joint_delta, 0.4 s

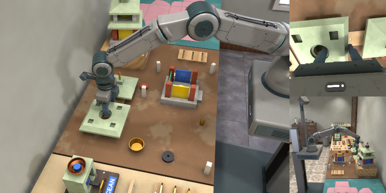R joints -17 67 3 55 -4 59 18, 709 211 76, 0 -2 -100, 5 -100 2, 61. Torso joints 585. Base. Camera 383 860 873, 18 -67 -72, -96 -26 0

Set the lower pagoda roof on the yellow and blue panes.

R541347507712506437471489 B500500500
